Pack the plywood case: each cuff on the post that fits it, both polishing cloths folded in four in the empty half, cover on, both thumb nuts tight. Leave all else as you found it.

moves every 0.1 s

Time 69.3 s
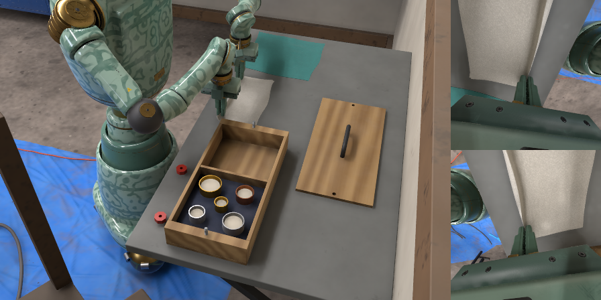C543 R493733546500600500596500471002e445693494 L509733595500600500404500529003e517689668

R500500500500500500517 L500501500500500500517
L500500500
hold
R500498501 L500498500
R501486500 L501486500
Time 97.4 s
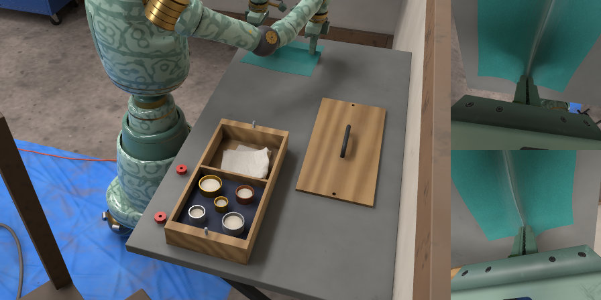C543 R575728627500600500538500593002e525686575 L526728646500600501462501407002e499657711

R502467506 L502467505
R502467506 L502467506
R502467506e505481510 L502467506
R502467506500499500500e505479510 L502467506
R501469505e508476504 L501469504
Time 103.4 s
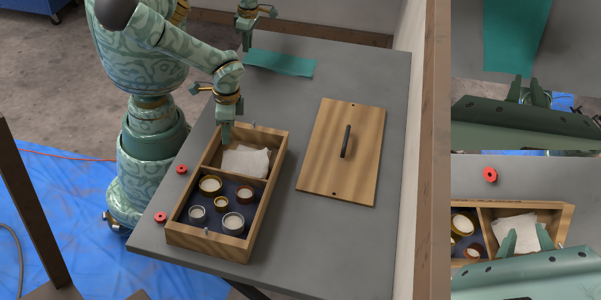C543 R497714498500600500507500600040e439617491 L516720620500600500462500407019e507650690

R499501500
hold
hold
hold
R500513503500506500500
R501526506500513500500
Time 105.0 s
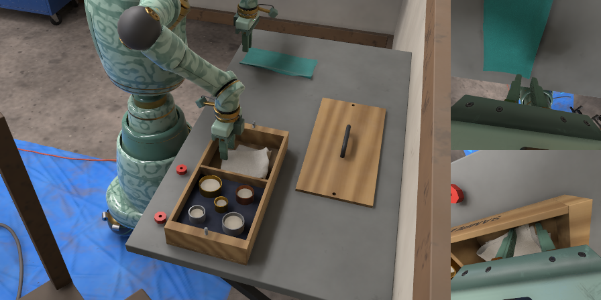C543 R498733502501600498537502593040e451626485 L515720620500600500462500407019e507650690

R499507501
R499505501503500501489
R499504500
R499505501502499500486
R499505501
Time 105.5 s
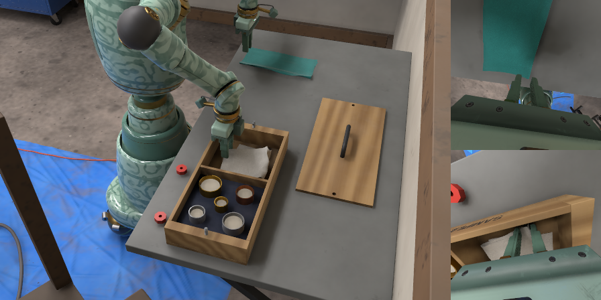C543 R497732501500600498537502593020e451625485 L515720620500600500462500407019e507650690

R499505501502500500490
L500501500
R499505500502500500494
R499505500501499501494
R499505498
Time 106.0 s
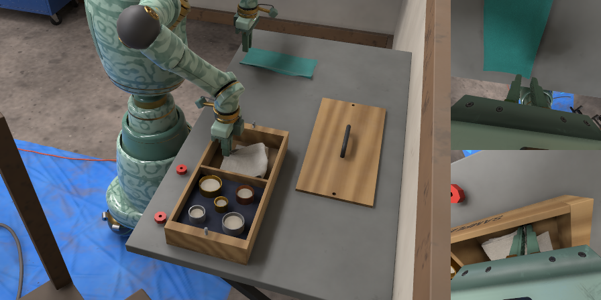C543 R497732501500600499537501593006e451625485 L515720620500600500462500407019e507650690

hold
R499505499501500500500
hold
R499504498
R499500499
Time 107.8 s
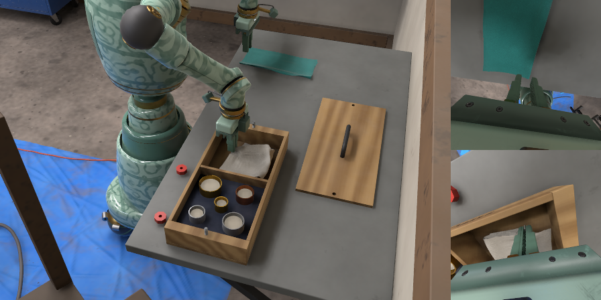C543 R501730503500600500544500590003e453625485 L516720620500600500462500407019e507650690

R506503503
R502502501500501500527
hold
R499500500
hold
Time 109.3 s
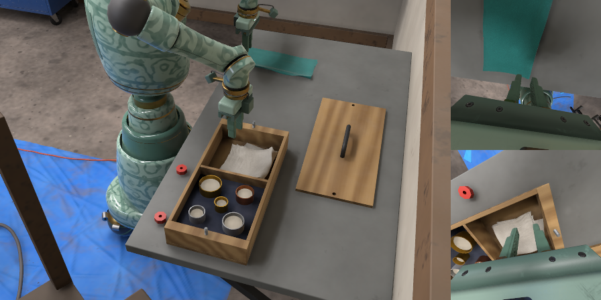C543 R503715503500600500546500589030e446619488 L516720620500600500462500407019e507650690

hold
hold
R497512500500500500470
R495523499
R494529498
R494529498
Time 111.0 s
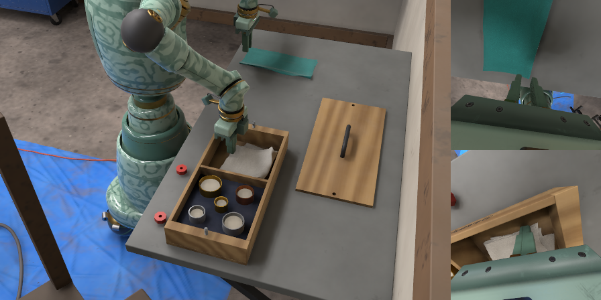C543 R500732503500600500546500589000e453627484 L515720620500600500462500407019e507650690

R502503502500503500500
R504503505500505501500
R505503506500506501500
R506503507501507500500
R505503507501507500500
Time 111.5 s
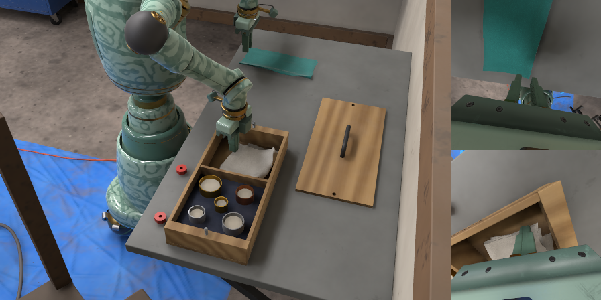C543 R503732505500600500555500583000e455628484 L515720620500600500462500407019e507650690

R505503506500507500500
R505503506500506500500
R505503506501506500500
R503503505
hold
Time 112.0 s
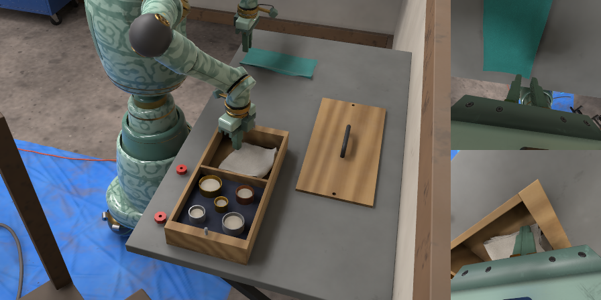C543 R504732507500600500562500578000e457629484 L515720620500600500462500407019e507650690

R501499502
R500494501500500500530
R500486501
R500479501
R500474501e484487505
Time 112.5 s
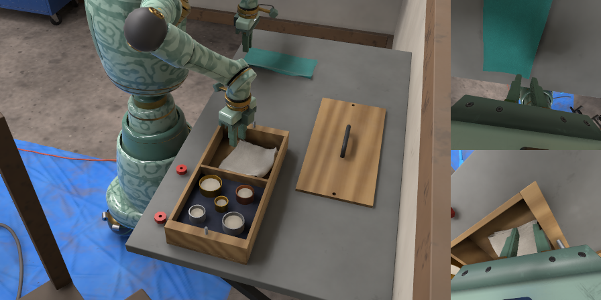C543 R505725507500600500562500578030e454626485 L516720620500600500462500407019e507650690

R500473501e483487505
R499475500
R500479500
R500488500
hold
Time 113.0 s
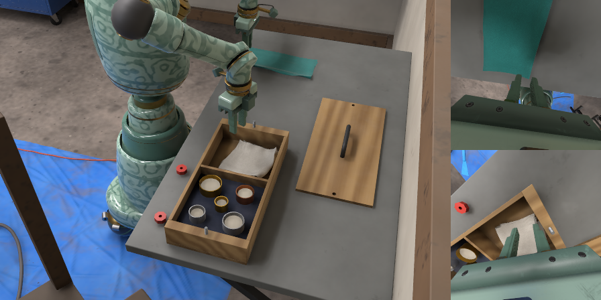C543 R505715507500600500562500578030e448620487 L516720620500600500462500407019e507650690

hold
hold
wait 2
Re494509497
Re489518494
Re488522494
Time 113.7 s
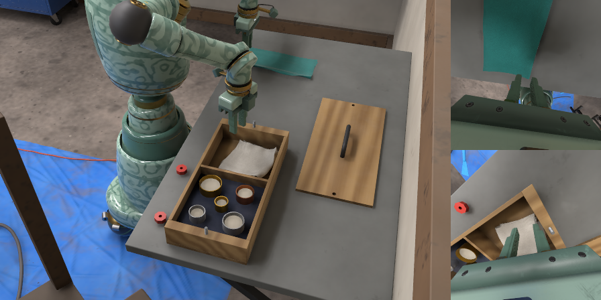C543 R505715507500600500562500578030e446624486 L516720620500600500462500407019e507650690

Re489522495
Re489522495
Re491522496
hold
hold
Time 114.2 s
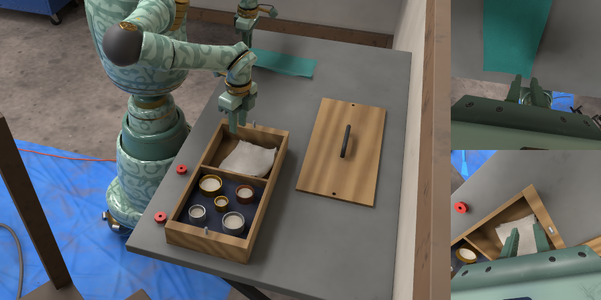C543 R505715507500600500562500578030e441635484 L515720620500600500462500407019e507650690

hold
R502490504501505501515 L505500502499506499525
R505480510501510501500e504497500 L510500503498513499500
R514482521502513502500 L512500505497517499500
R522491532502515502500 L513500505497518499500
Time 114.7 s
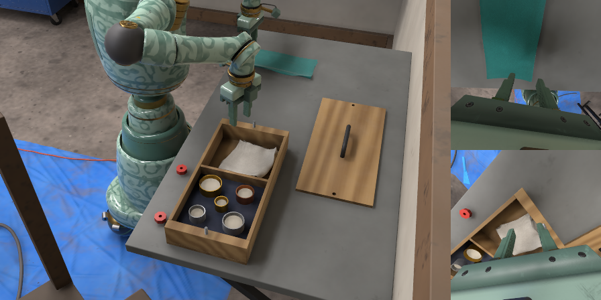C543 R508709512499600502571500570045e445634483 L519720621501600498448498414045e506652693

R527499538502516502500 L514499504497518498500
R528501541503515502500 L513499504497518498500
R528502542503515502500 L512499504497518498500
R527503542503516502500 L512500504497518499500
R522505544503516501500 L513499505497518499500e497512507
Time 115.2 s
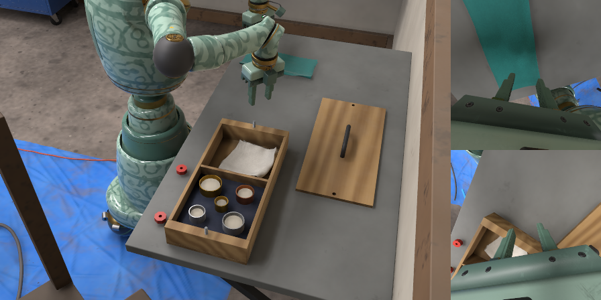C543 R523708532496600507588500547045e471643482 L526719623501600492423496436045e505657697

R516505546503515500500 L513499504497518499500
R511505548503515500500 L512499504497518498500
R509505548503516500500 L512499504497518498500
R508506549503516500500 L512499504497518498500
R508506549503515499500e537523522 L512500504497518499500
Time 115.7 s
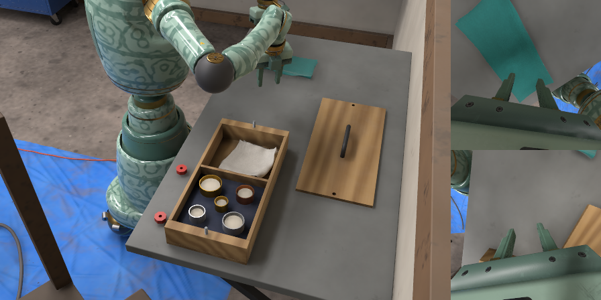C543 R530711557498599513598499521045e492658489 L533718625500599486406495465045e504662699

R508505549503515500500 L512499504497518499500
R508505549503516500500 L512499504497518498500
R508505550504516500500 L512499504497518498500
R508505549504515499500 L512499504497518498500
R508505548503515500500 L512499504497518499500
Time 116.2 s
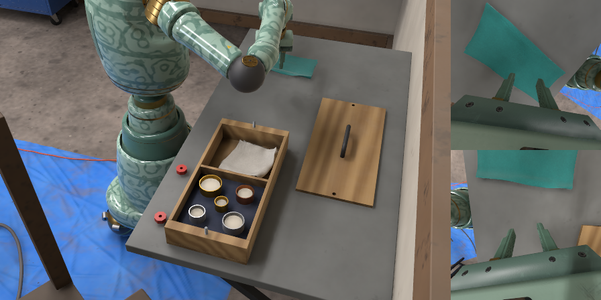C543 R535713583503598519600498493045e511669505 L540717627497598481400496498045e503666699

R508505548503515500500 L512499504497518498500
R509505548504515500500 L512499505497517498500
R508505547504515500500 L511499505497517498500
R507505540503513500500 L511499504497517499500
R506503531502510499500 L509500503498515499500
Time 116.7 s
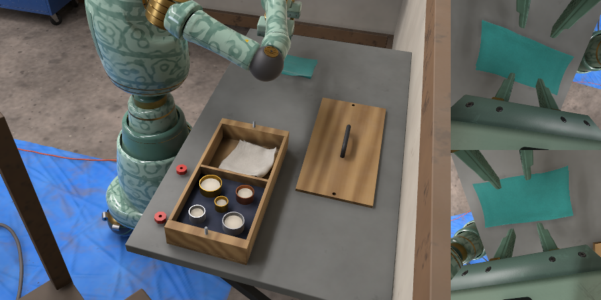C543 R540715608508597522595500468045e524674525 L546716629492597477405499530044e503668697

R503502517502506499500 L505500501499509499500
L502500500
hold
R500501499500500500500
hold
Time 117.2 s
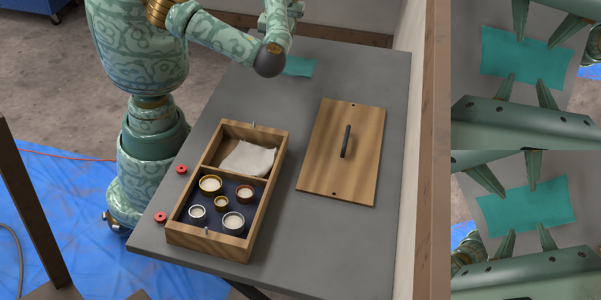C543 R541716612509597523593500463045e526674529 L548715629491597477407500537044e504668695

hold
R499501500
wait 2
R500513500 L500514501
R501526501 L501526502
R501533501500501500500 L501534502500501500500
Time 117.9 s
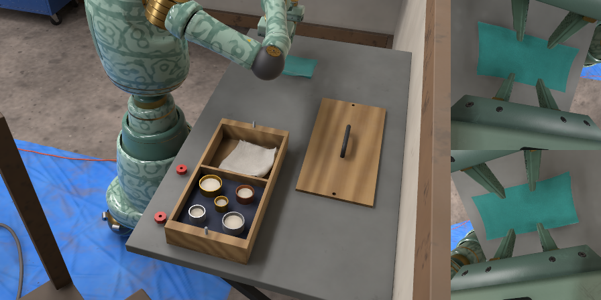C543 R541719612509597523593500463045e525678529 L548719629491597477407500537044e503671695

R501532501 L502533502
R500527501 L501528501
R500521501 L500521501
R499516500 L500516500
R499513500 L500514500
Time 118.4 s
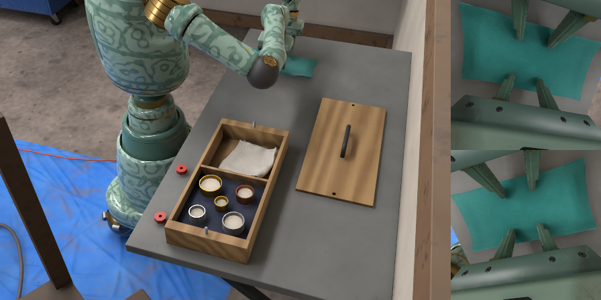C543 R541733613510597523592500462045e522685529 L549733630490597477408500538044e501678693

R500508500
R500504500 L499506501
hold
hold
R500504500500500501490 L500506500500500500490
R501504500500500501490 L500506500500500500490
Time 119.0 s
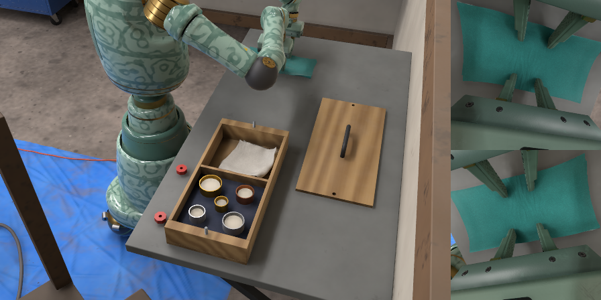C543 R541735613510597523592500462035e521685529 L549734630491597477408501538035e501679693

R501504499500500500490 L501506500500500501490
R501504499500500500490 L501506500500500501490
R502504499500500501490 L501506500500500500490
R502504499500500501490 L501506500500500500490
R502504500500501500490 L501506500500500500491
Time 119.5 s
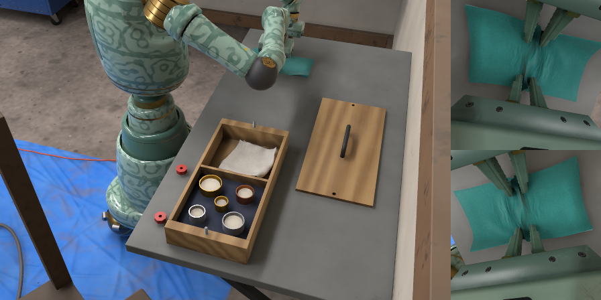C543 R542735613510597523592500462016e521685529 L549734630491597477408500538016e501679692

R501504500500501500492 L501506500500500500492
R500504500499500500492 L501506500500500500495
L500506501
R500504499
R500503499500500501500 L500505501
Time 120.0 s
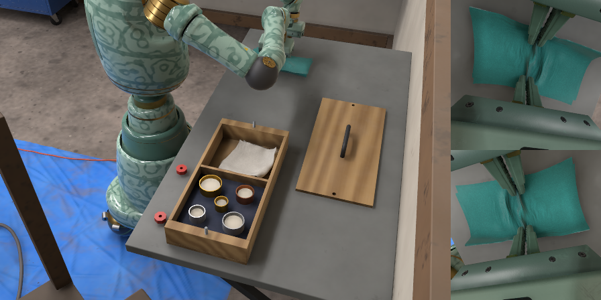C543 R542735613510597523592499462006e521685529 L550734630491597476408501538004e501679692

R500499499 L500500501
R500496499 L500496501501500501490
R500496500500500500495 L499495501
L499497500
hold
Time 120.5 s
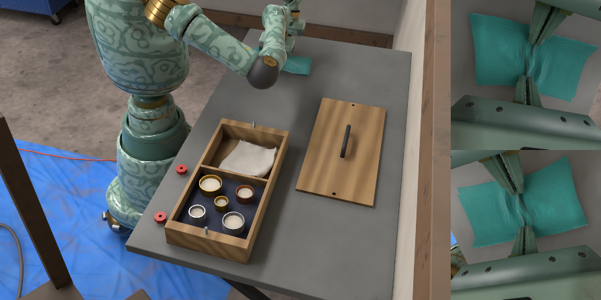C543 R542733613510597523592500462002e522684529 L550733630490597477408500538004e501678692

R500500500
hold
hold
hold
hold
R499501500500500500540
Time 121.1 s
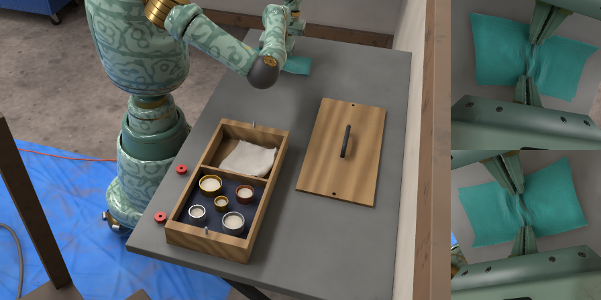C543 R543733613510597523592500462007e522684529 L550733630490597477408500538004e501678692

R499500500500500500540
R500500500500500500530
R500502500
R497507501
R495511501e496509501
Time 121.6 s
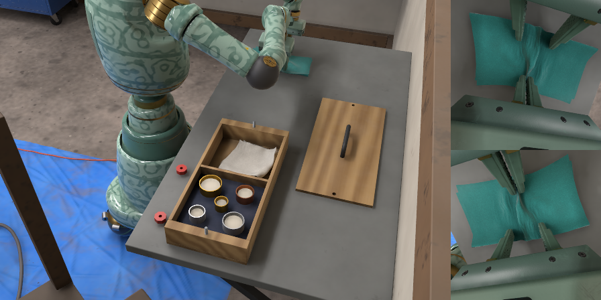C543 R542734613509597523592500462052e522684529 L550733630490597477408500538004e501678692

R496509501
hold
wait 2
R498505500500500501490
R498505500500500501490
R498505500500500500490
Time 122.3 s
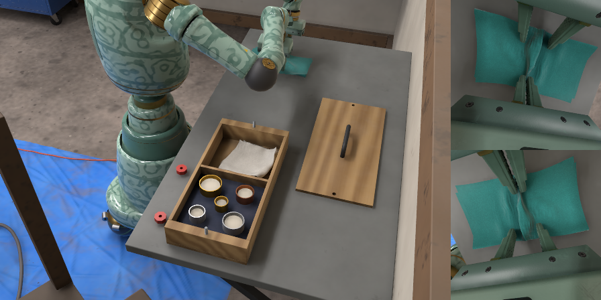C543 R541735613510597523592500461042e521686530 L550733630490597477408500538004e502678692

R497505501500500500490
R497505500500500501490
R497505500500500501490
R498505500500500501490
R498505500499500500490
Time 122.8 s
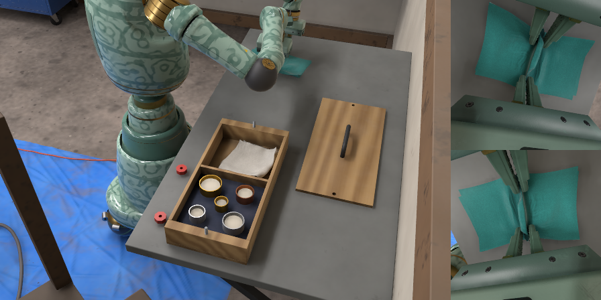C543 R541735613510597524592500462014e521686530 L550733630490597477408500538004e501678692

R498505500499500500493
R499505500500500501493
R499505500500500501500
R499504499
R499500500
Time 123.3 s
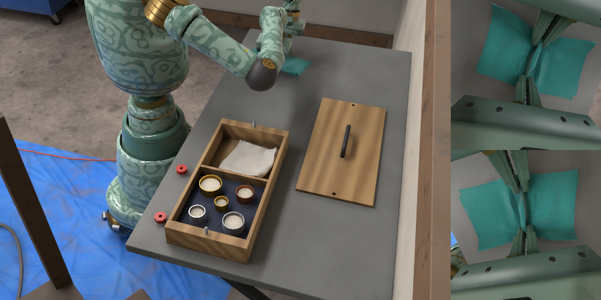C543 R541735613510597523592500461005e521686530 L550733630490597477408500538004e502678692

R499496500
R499495500500500500495
hold
hold
hold
hold
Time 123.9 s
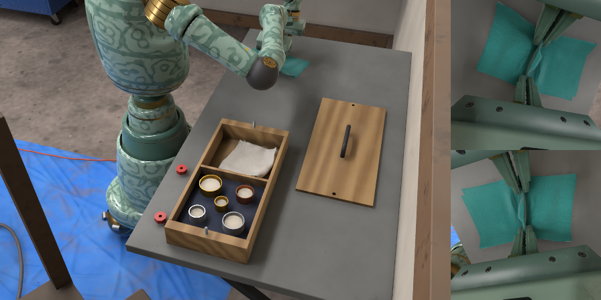C543 R540733613510597523592500461003e521685530 L550732630490597477408500539004e501678692

R499487500 L500488500
R500474500 L500474500
R500466499 L500465500
R499466499 L499465500500500500500
R499465500 L499465500
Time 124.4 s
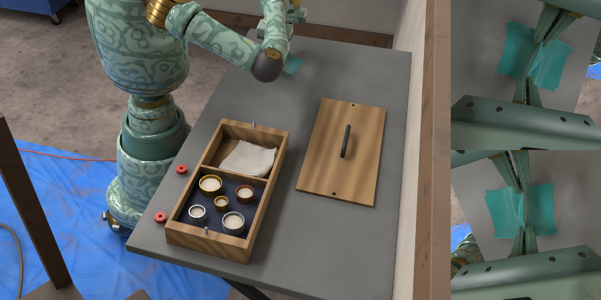C543 R540722613510597523592500461003e525678529 L550721630491597477408500538004e503671694

R499465500 L500465500
R500464500 L500465500
R501465501 L500466500
R504468503500498500500 L503468503500498500500
R508472505500495500500 L505472506500495500500
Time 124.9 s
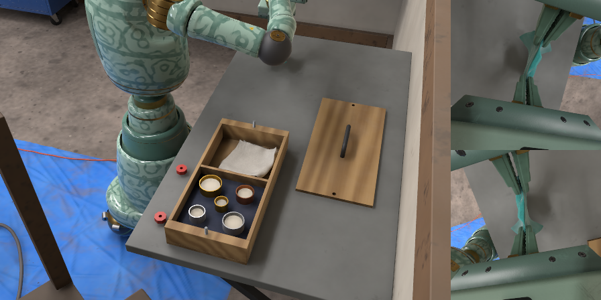C543 R541701614510597523593500462003e529665531 L550701630491597477407500538004e505659695

R513480506500489500500 L506480509500489500500
R517486507500484500500 L506486511500484500500
R520491509500482500500e504502515 L507491513500482500500
R522492510500481500500 L508492514500482500500
R523493511500481500500 L509493514500481500500
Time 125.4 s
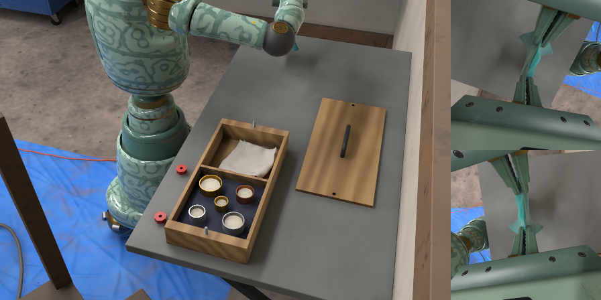C543 R551693618502597525599501489003e532663538 L554693636497597475401500511004e504653700

R523493512501482499500 L510493513500481500500
R524493513501482499500 L510494512500481500500
R524494513500481499500 L509494512500481500500
R523493514500481499500 L509493511500481499500
R522493515500481499500 L509493511500481500500
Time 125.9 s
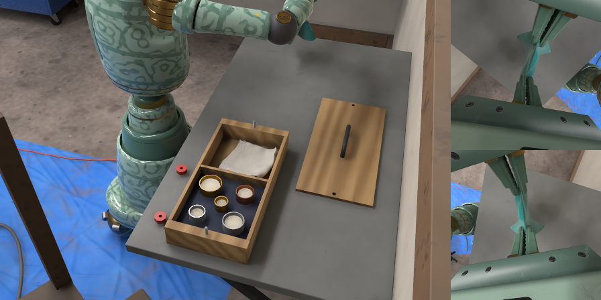C543 R563689624493597524597501523003e535661551 L560689642506597476403500477004e503649704

R522493515500482499500 L510493510500481500500
R522493515501482499500 L510493510500482500500
R521494514501483499500 L509493509500483500500
R518495513500486499500 L507494507500485500500
R510497508500492499500 L504497504
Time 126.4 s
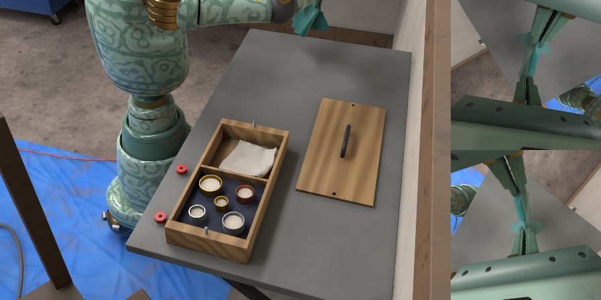C543 R574686631486597522586501550003e535655569 L564685647512597478414500450004e502645705

R503499502500497499500 L501500501500497499500
R500501499
hold
hold
hold
